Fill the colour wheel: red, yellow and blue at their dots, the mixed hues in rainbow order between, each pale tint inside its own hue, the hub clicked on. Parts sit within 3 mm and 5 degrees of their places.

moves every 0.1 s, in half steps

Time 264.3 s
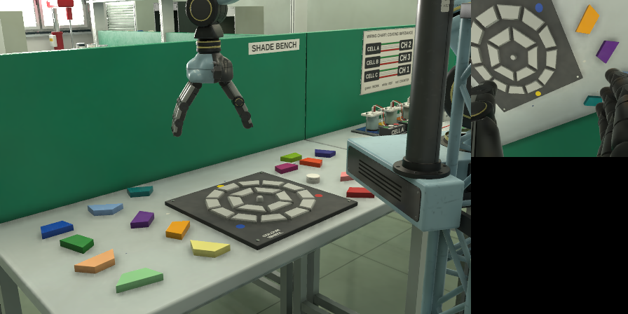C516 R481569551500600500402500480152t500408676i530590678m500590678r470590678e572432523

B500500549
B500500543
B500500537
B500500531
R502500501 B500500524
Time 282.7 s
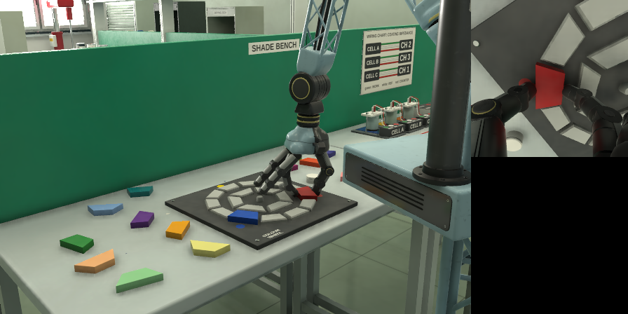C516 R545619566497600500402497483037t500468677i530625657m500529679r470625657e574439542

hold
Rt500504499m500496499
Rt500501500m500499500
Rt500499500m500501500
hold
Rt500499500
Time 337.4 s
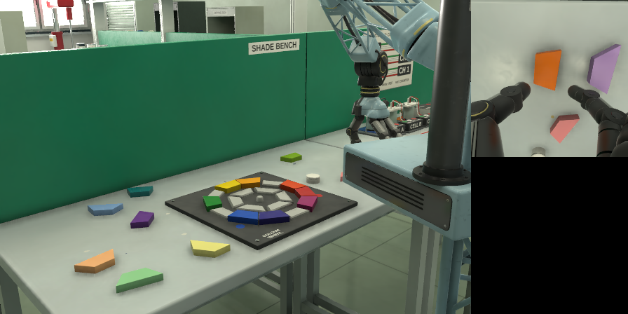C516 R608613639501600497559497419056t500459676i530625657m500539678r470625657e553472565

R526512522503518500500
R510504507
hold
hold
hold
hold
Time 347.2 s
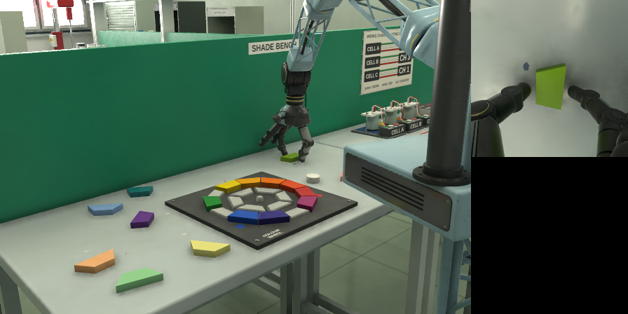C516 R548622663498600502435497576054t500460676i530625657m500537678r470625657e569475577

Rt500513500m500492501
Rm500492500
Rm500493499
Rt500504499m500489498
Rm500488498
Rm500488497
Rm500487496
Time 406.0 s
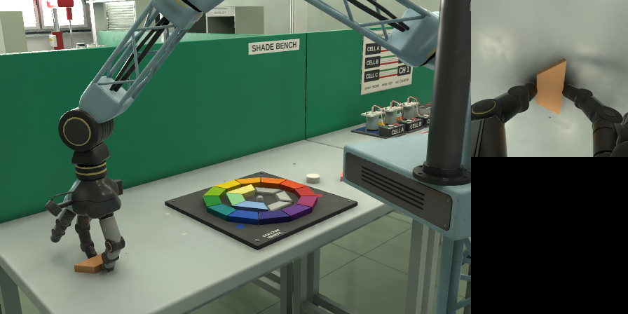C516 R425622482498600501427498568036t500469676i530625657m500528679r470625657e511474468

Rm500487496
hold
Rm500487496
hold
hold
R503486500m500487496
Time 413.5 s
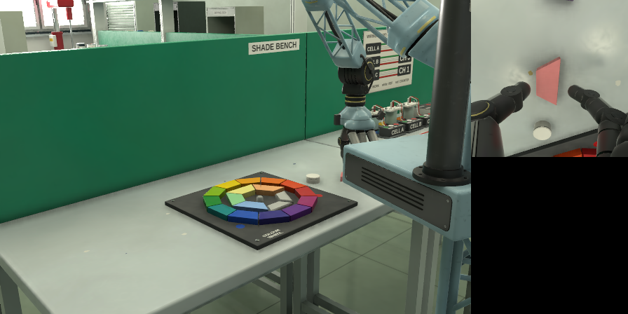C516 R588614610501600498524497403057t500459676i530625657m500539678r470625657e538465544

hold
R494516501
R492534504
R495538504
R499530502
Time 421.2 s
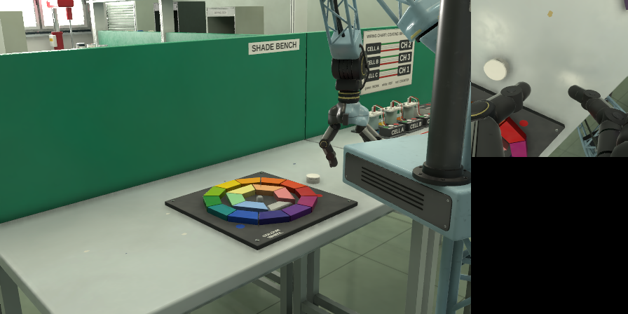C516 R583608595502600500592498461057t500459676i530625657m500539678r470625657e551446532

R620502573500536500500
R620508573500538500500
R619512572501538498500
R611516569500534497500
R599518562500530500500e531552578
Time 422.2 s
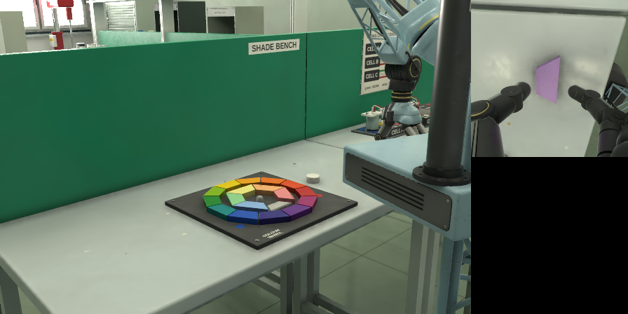C516 R626614621501600498564498423057t500459676i530625657m500539678r470625657e565464566

hold
hold
hold
R496518502
R494534505
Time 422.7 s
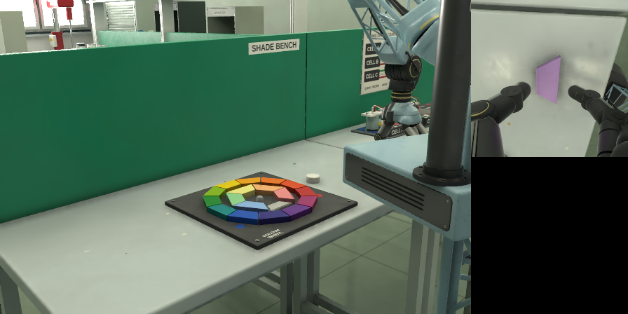C516 R626614621501600499564498423057t500459676i530625657m500539678r470625657e565464567

R495538504498500499500
R499530502
R500516500
R500506500
hold
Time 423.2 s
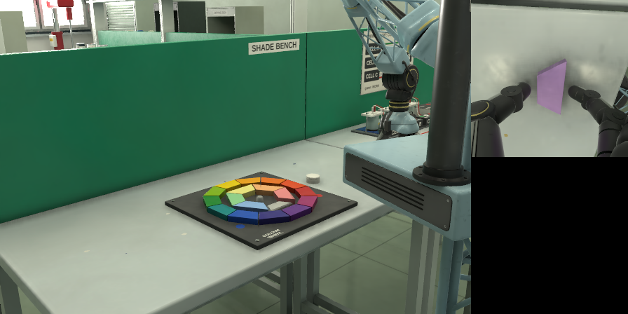C516 R625622622502600498564497423056t500459676i530625657m500539678r470625657e564469570

hold
Rt500506500m500493501
Rt500513500
Rm500492501
Rm500491500
Rm500492499
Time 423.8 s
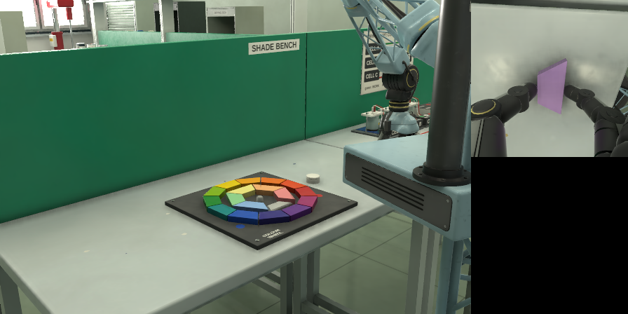C516 R625622622502600498564497423039t500469676i530625657m500532679r470625657e565468570

Rm500490499
Rm500489498
Rm500488497
Rm500487496
R500502500
Rm500487496
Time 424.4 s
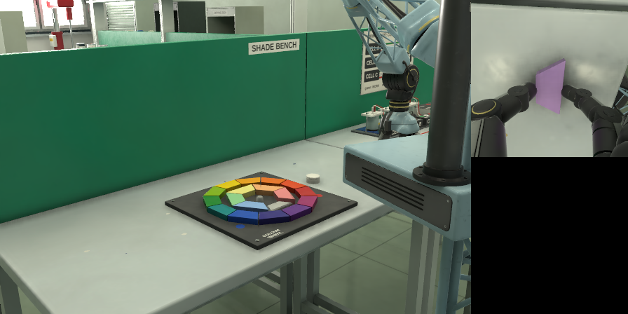C516 R625622622502600498564497423035t500469677i530625657m500527679r470625657e565468570

hold
R500500500
R500484500
R498468499500496500500
R490456493500482500500
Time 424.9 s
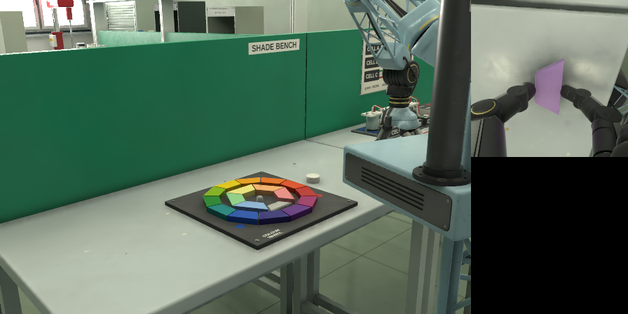C516 R625617621502600498566498425036t500467677i530625657m500526678r470625657e565466568

R479452484500464500500
R465454474500438500500
R452462464500416500500e510438443
R446478459500404500500
R441494458500400500500
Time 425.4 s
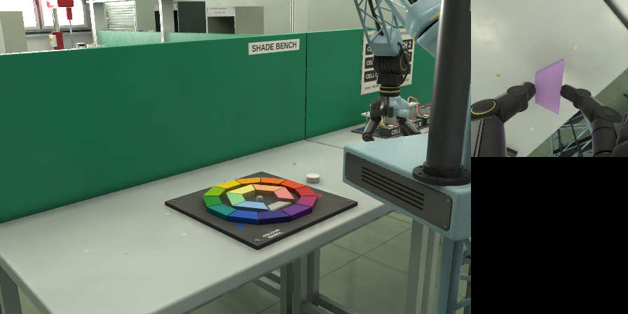C516 R614608613503600500599498485036t500467677i530625657m500526678r470625657e567451555

R444500458500400500500
R444498458500400500500
R442498457500400500500
R444500458499400502500
R444500458499400502500
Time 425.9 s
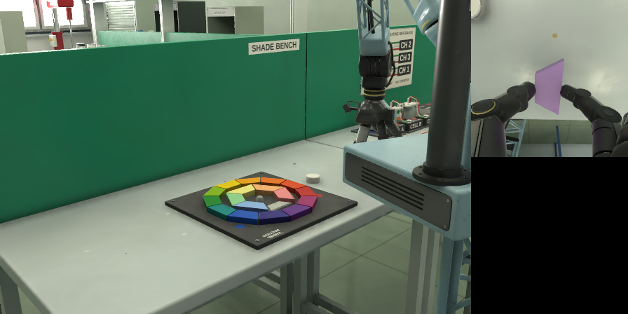C516 R600608603502600502576497565036t500467677i530625657m500526678r470625657e577440545

R444498458499400502500
R444498458500400500500
R444500458500400500500
R444500458499400502500
R444498458499400502500e516488485
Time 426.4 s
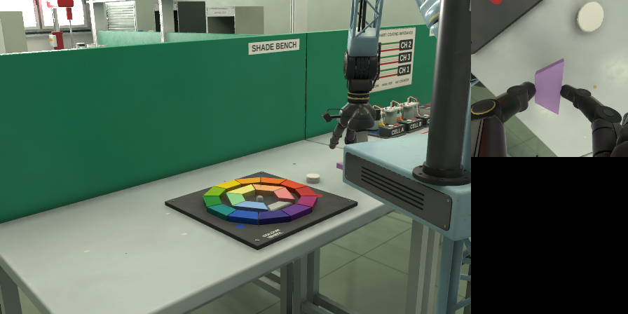C516 R583608590500600502482498598036t500467677i530625657m500526678r470625657e584434540

R446498459499400502500e512490487
R444500458500400500500e512492491
R444500458500400500500
R444500458499400502500
R444500458497400500500
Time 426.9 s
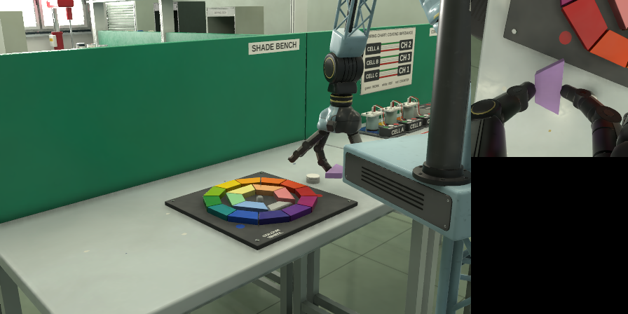C516 R569608580498600501414498551036t500467677i530625657m500526678r470625657e587432537

R443500460499400502500
R443500460500400500500
R446500459500400500500
R444500458499400502500
R443498460499402502500
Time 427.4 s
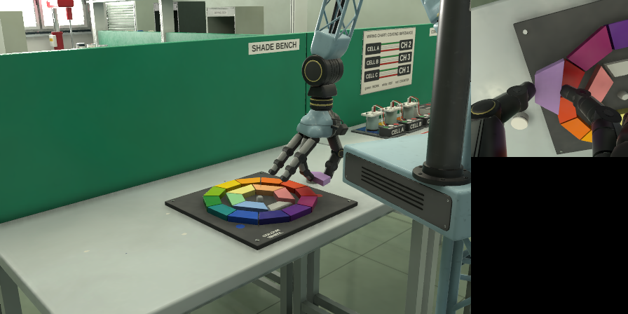C516 R554608569499600499409498459036t500467677i530625657m500526678r470625657e586432537

R443498460500402500500
R444500458500400500500
R444502458499400502500e487508508
R444502458499400502500e484510511
R442504457500400500500e484514515
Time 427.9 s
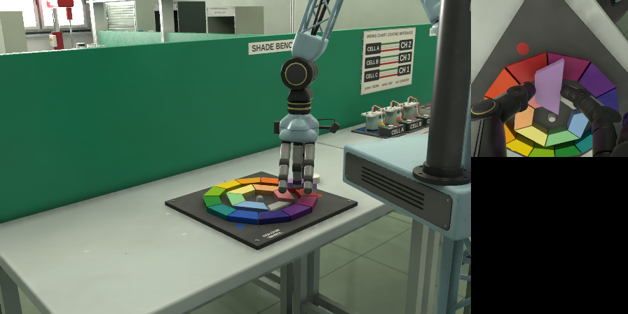C516 R537609556500600498490498401036t500467677i530625657m500526678r470625657e583434539

R443508460500402500500
R446514462500406500500
R452516464499416502500
R464516471499436502500
R478512483500458503500
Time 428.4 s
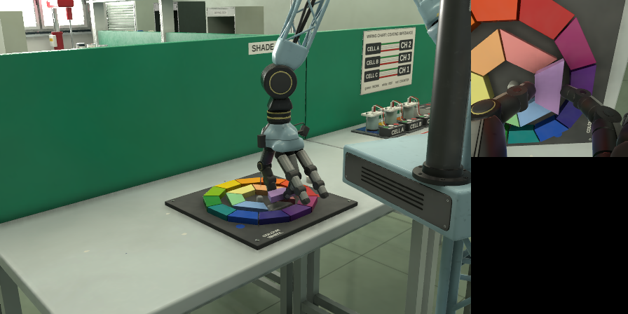C516 R525612547502600499561498420036t500467677i530625657m500526678r470625657e577439545

R489506492502480501500
R495502496
hold
hold
R500508500503500502500
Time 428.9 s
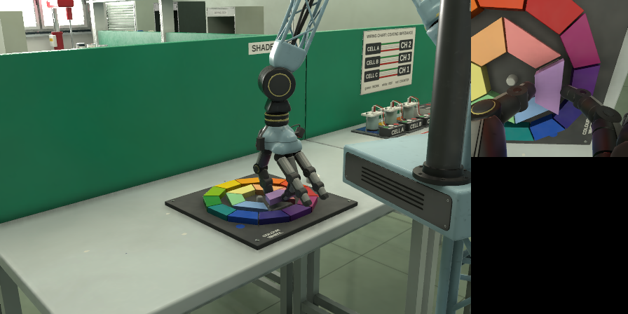C516 R524613547501600500565499424036t500467677i530625657m500526678r470625657e576440545

R500516497506500502500
R498518496
R500518497502502501500
R500514500
R501508498
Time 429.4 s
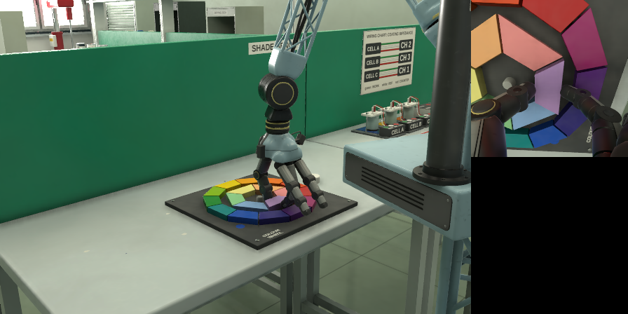C516 R524618546500600502564502423035t500467677i530625657m500526678r470625657e570442543

R501504498
hold
R500500500
hold
Rt500488500m500508500
Rt500486500
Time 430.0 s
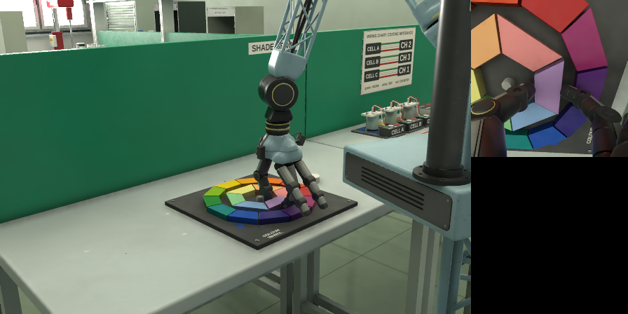C516 R524618546500600502564502423037t500466677i530625657m500526678r470625657e569442543

R500500500500498500500t500486499
Rt500491499m500509500
Rt500499500m500511501
Rt500503500m500512502
hold
Rt500503500m500510502
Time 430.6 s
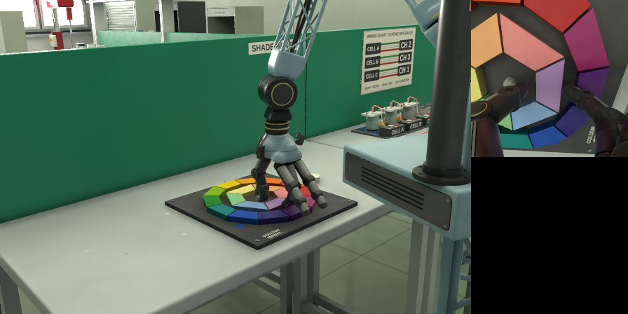C516 R524618546500600502565502424052t500456677i530625657m500531677r470625657e569442543

Rm500509502
Rm500508502
Rm500507502
Rm500506502
hold
R504498498t500503499m500508501
R503484500m500511501
R503468502m500512501
R513460520500506500500m500509500
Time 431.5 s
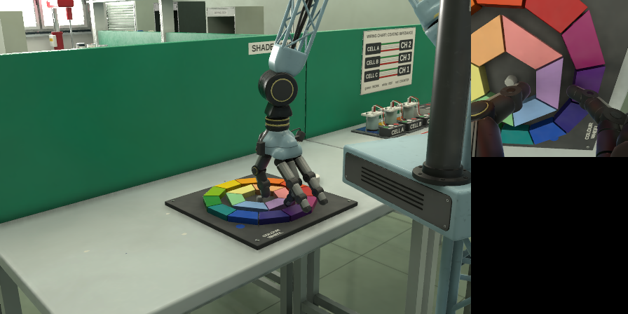C516 R524614546500600502565502424057t500459676i530625657m500539678r470625657e573440543

R526460542500512500500m500501500
R542474574498520499500m500498500
R555488599498526499500m500497500
R563500615496530499500
R567502618497530500500
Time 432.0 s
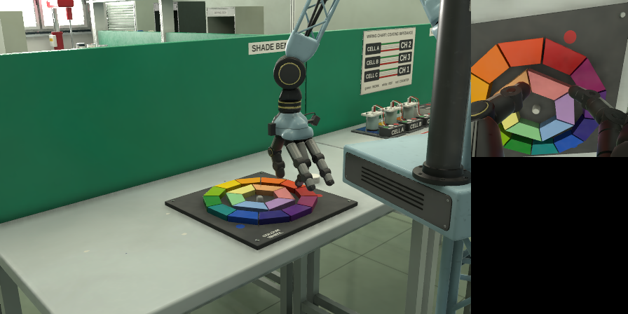C516 R536609567501600500549500413057t500459676i530625657m500539678r470625657e590438549

R568506619497530500500
R565512617498530499500
R563518613498530499500e540528543
R557520600500526500500e533528540
R543520575500520500500e525526534
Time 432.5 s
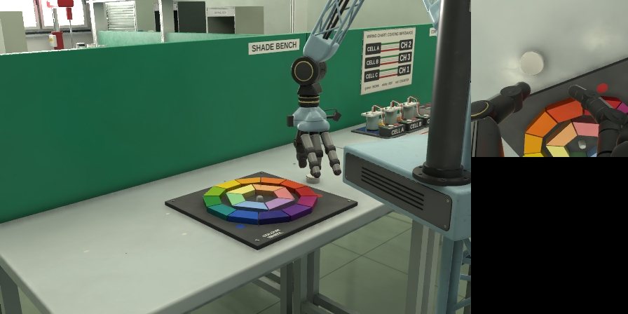C516 R553612597501600497524497403057t500459676i530625657m500539678r470625657e604446562

R530518550500514500500e514520525
R515512524
hold
R498500499
hold
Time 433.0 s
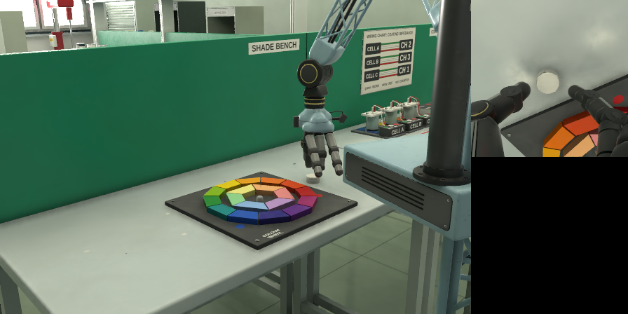C516 R557615604500600497518497402057t500459676i530625657m500539678r470625657e606448566

hold
hold
R499518502
R499536504
R499540504
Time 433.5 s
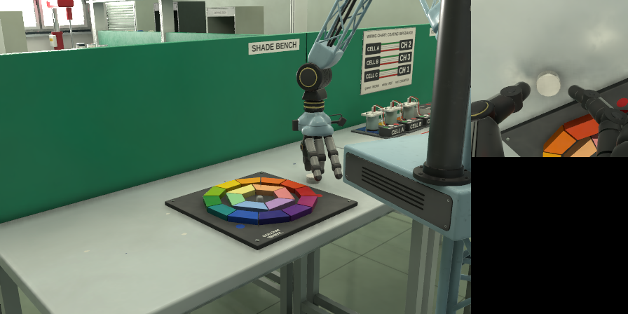C516 R556617604500600497518497402057t500459676i530625657m500539678r470625657e604451568

R500528500
R501516498
hold
R500502500
hold
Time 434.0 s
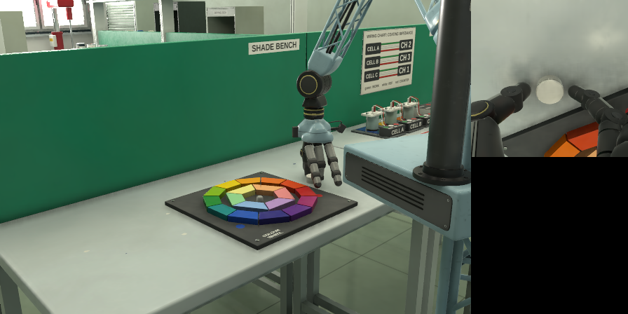C516 R556622604500600498518498402056t500460675i530625657m500539678r470625657e603453570

Rm500491500
Rt500511500
Rt500513500m500492500
Rm500491500
Rt500507500
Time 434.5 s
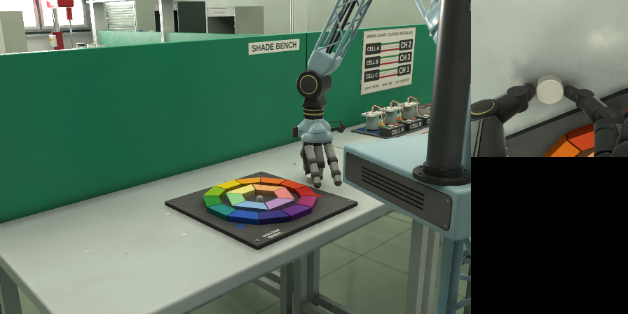C516 R556622604500600498518498402038t500469676i530625657m500530679r470625657e602453570

Rm500491499
Rm500489498
Rm500488497
Rm500487497
hold
Rm500487496
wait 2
R500486500
R497468498
R486454485m500487496
